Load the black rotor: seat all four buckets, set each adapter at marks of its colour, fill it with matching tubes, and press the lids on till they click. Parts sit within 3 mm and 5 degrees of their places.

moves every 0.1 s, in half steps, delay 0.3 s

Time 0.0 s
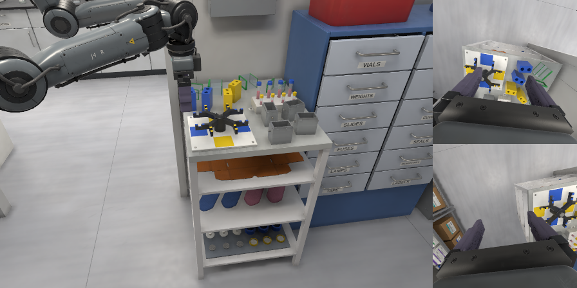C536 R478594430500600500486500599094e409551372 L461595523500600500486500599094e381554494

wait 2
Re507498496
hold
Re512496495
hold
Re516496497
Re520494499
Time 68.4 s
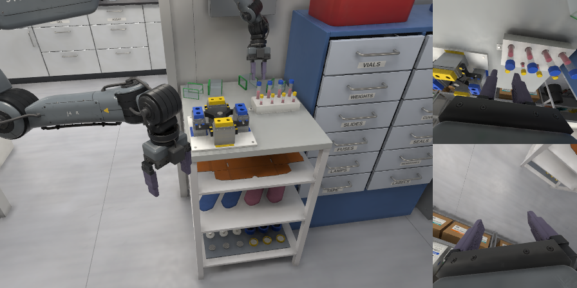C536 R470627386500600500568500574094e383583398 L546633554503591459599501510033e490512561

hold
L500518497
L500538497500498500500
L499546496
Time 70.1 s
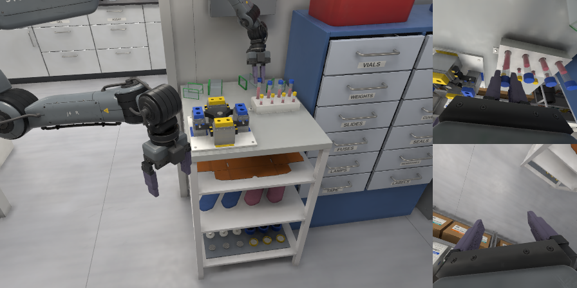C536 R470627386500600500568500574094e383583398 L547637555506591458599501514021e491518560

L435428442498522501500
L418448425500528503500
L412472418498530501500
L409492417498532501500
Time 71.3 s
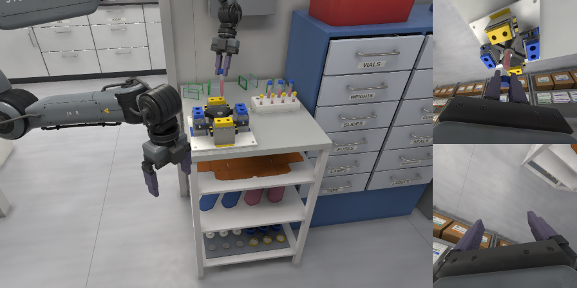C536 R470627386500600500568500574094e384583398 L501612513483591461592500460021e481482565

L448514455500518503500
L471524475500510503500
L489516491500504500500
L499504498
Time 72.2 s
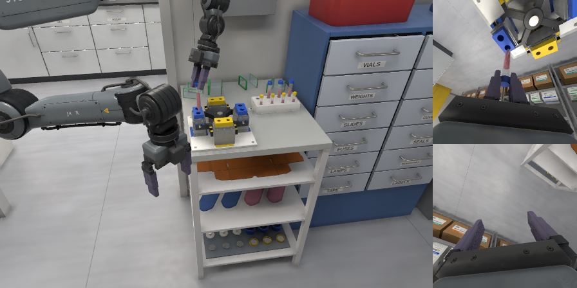C536 R470627386500600500568500574094e384583398 L482616496474591466580501440021e487492563

L498526501
L500542500
L500556500
L500562500
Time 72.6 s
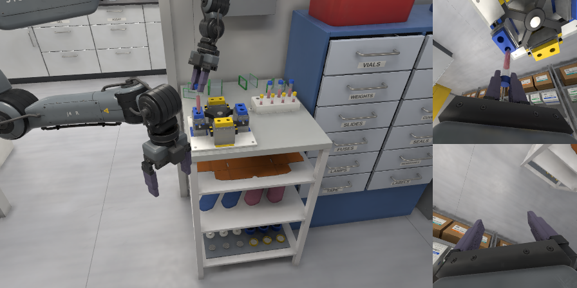C536 R470627386500600500568500574094e384583398 L481619496474591467580501440021e488495563

L500562500500500497513
L498548501
L498528501
L501512502
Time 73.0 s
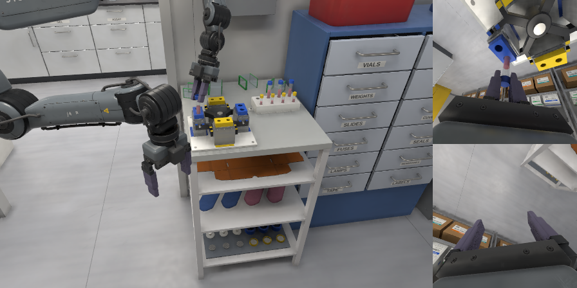C536 R470627386500600500568500574094e384583398 L481630496473590467580502440021e490505562

L500504500
hold
hold
hold
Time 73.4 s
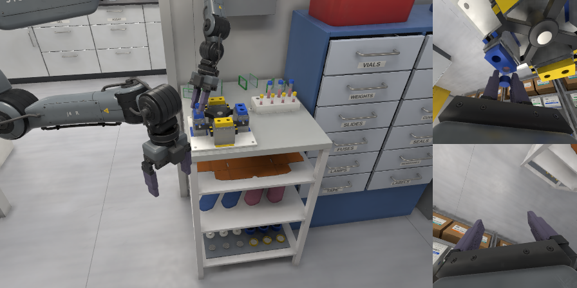C536 R470627386500600500568500574094e384583398 L481637496474591467580501440033e491512561

hold
L502478499
L502456499
L503448500
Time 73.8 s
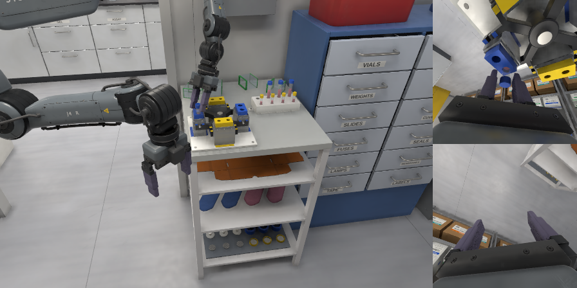C536 R470627386500600500568500574094e384583398 L481638496474591467580501440034e491512561

L503452503501498502500
L516470510501488502500
L538490520498476501500
L571500540498456501500
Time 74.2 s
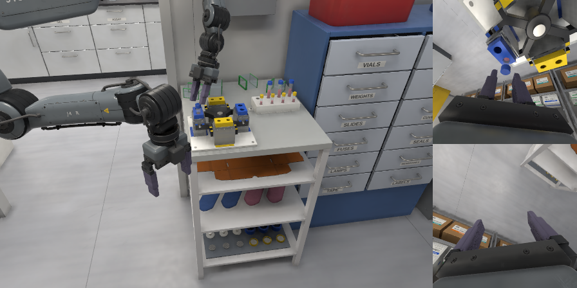C536 R470627386500600500568500574094e384583398 L482628496474591467580501440034e490505562

L596502557500438500500
L610500564502430499500
L614500566502428499500
L612502567499428498500
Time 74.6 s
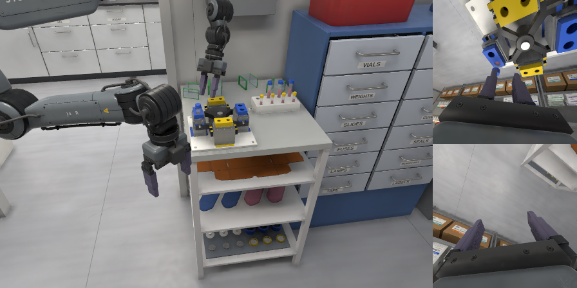C536 R470627386500600500568500574094e384583398 L493626502483591461593502463034e488497563

L614502569499428498500
L615500570502428499500
L612500570502428499500
L611502571502428499500
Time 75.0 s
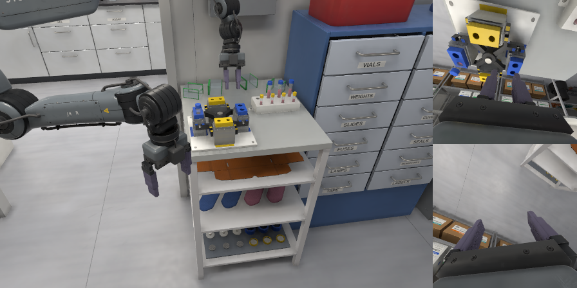C536 R470627386500600500568500574094e383583398 L519626518506591458598501518034e486494564

L612502573502426499500
L612500573502426499500
L610500574502428499500
L610502574502428499500
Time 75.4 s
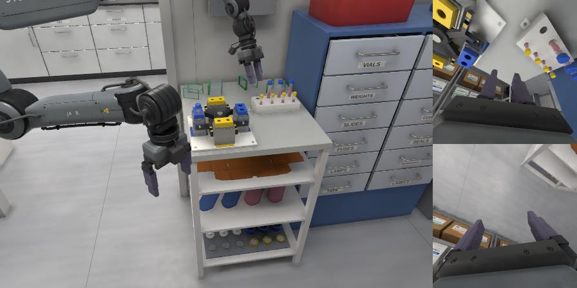C536 R470627386500600500568500574094e383583398 L544626534527591469574501567034e486496564

L608502574502428499500
L601510569503432500500
L590520563503438500500
L558534540500458500500
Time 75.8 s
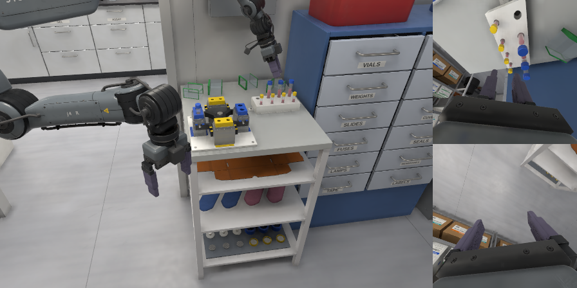C536 R470627386500600500568500574094e383583398 L569626551540591488527501596034e489505563

L527540519500478500500
L509528508
L501510502503498500500
hold
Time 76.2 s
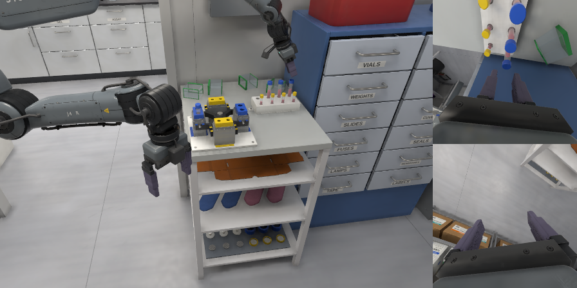C536 R470627386500600500568500574094e383583398 L585632562541591504488501599034e495522555

hold
hold
hold
L500518497
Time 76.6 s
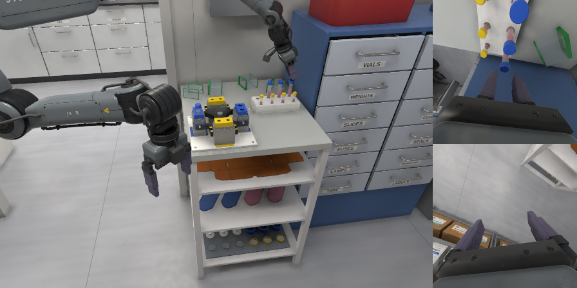C536 R470627386500600500568500574094e384583398 L586634563541591506486500599034e496526552

L502536496
L499544496e508534472
L499540498500500500466
L502522499
L500508500
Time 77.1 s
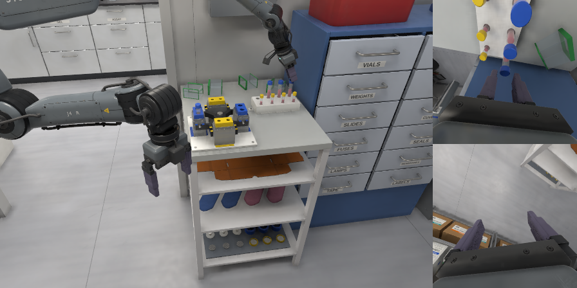C536 R470627386500600500568500574094e384583398 L586638562541591506486500599034e497530550

hold
hold
hold
L499496498
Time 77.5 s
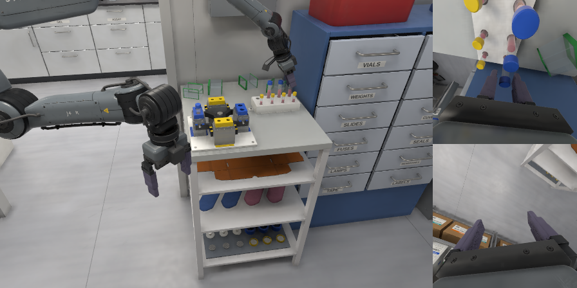C536 R470627386500600500568500574094e383583398 L586643562541591506486500599034e498534546

L499478498
L500456500
L502430499
L496410493500504500500
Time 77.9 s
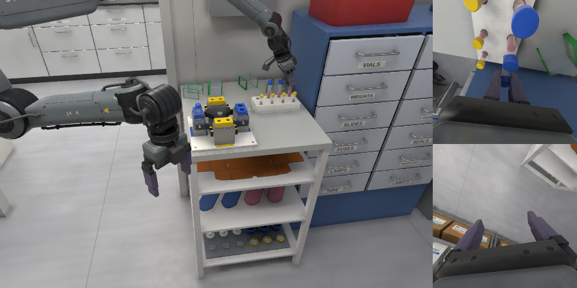C536 R470627386500600500568500574094e383583398 L586643562541591506486500599021e497534546

L480402467500514500500
L460408437498526501500
L440432411498536501500
L426460400498544501500
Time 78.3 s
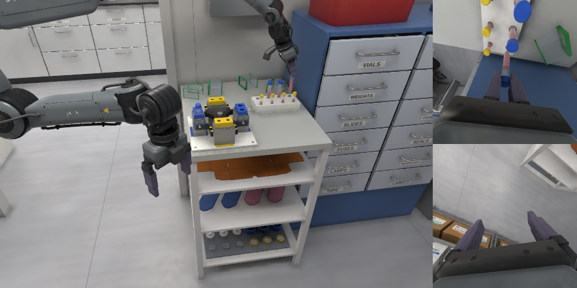C536 R470627386500600500568500574094e383583398 L585628561542591506487499599021e495520555

L416484398498546501500
L411496405498546501500e479468515
L408500413498548501500
L404500419498548501500
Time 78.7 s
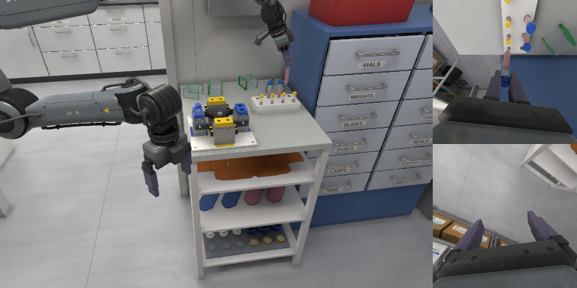C536 R470627386500600500568500574094e384583398 L573613544542591495513500599021e488501563

L399502428498546501500
L396502436500546500500
L391502446500546500500
L388500448498546501500
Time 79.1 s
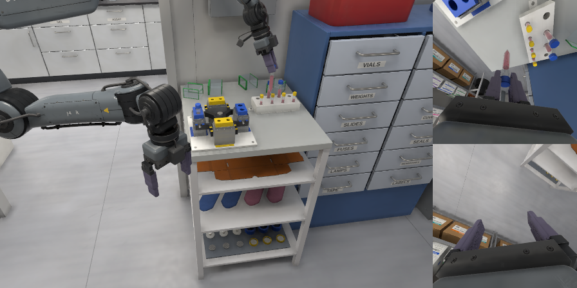C536 R470627386500600500568500574094e384583398 L553612524537591481547500588021e484494566

L383500458498546501500
L381500465498548501500
L376500474498546501500
L374498481498546501500
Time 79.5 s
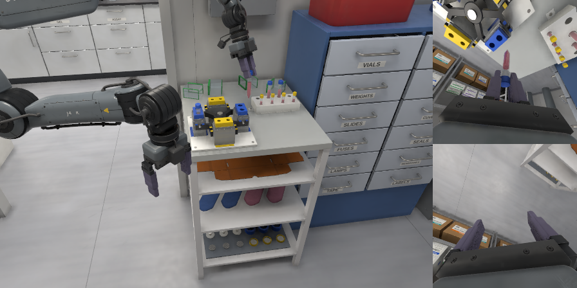C536 R470627386500600500568500574094e384583398 L529612511528591469574500567021e481488567

L375500488500544500500
L383502495500540500500
L416514498498528501500
L453524500498516501500
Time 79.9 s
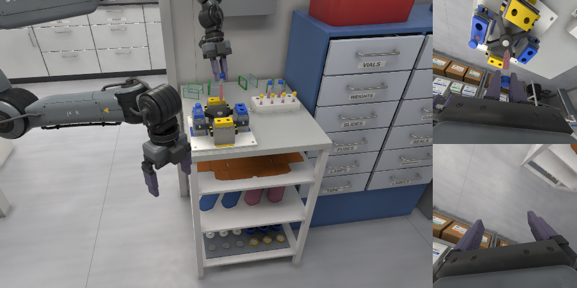C536 R470627386500600500568500574094e384583398 L501612505515591461593500536021e478482567

L480518501
L496506501
hold
hold
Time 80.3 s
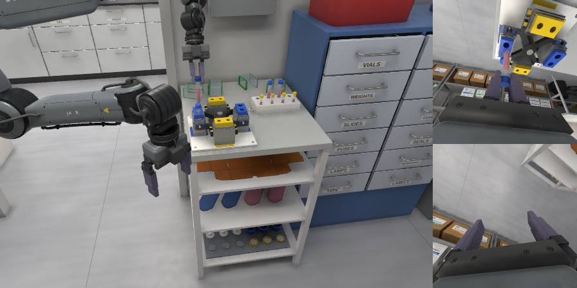C536 R470627386500600500568500574094e384583398 L482615504506591458599501515021e480483566

L502508499502500499500
L502516499
L500522500
L500526500
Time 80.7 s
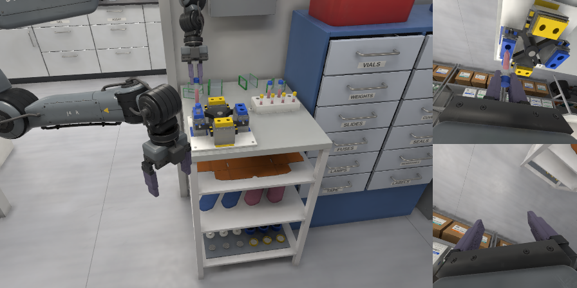C536 R470627386500600500568500574094e383583398 L481616504506591458599500514021e480484566

L500540500
L500556500
L500564500
L499560498499500498513
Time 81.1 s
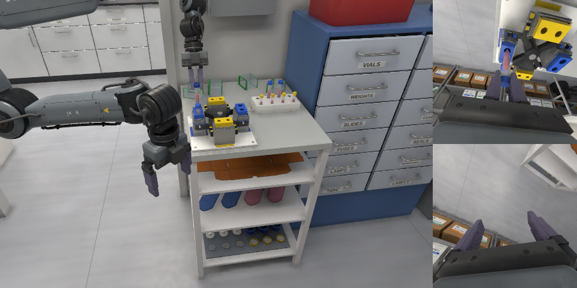C536 R470627386500600500568500574094e383583398 L482621504506591459599500514021e482489566

L500546500
L500530500
L500514500
hold
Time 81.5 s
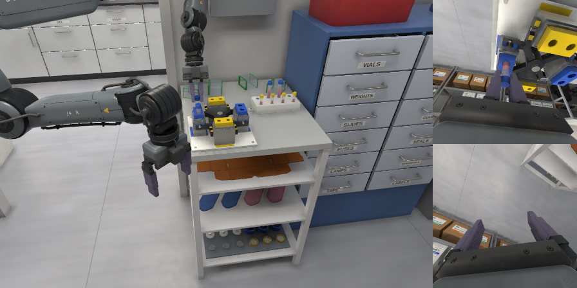C536 R470627386500600500568500574094e383583398 L481635504506591458599500514021e487502565

hold
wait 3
L500482500
L500462500
L501448502
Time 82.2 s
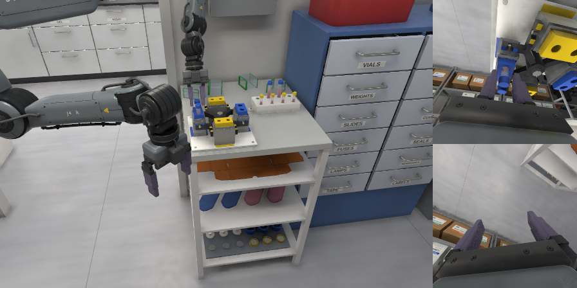C536 R470627386500600500568500574094e383583398 L481638504506591458599499514034e488506564

L504444502500500500496e478442514
L518462509503506500500
L534486518507512502500
L558498534511520501500
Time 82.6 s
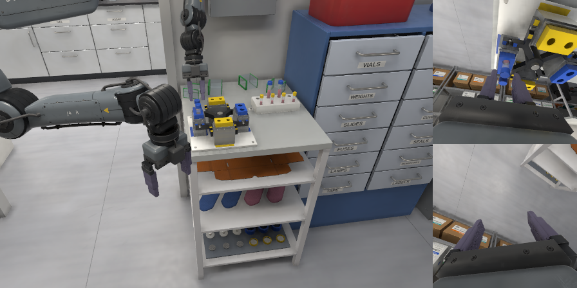C536 R470627386500600500568500574094e383583398 L481630504507591458599499514034e486499565

L584502549516528500500
L596502557518532500500
L599502558518532500500
L599502558520532499500
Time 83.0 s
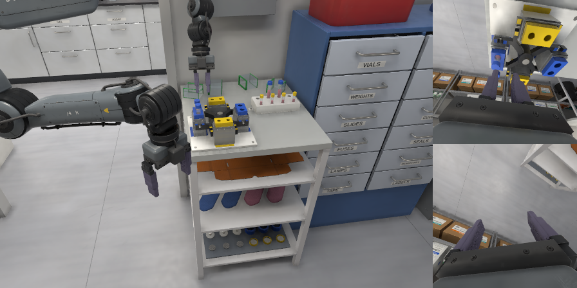C536 R470627386500600500568500574094e383583398 L489625508503593462600499505030e483492566

L600502559519534497500
L600502559517534496500
L600504559518532493500
L600518559519532492500
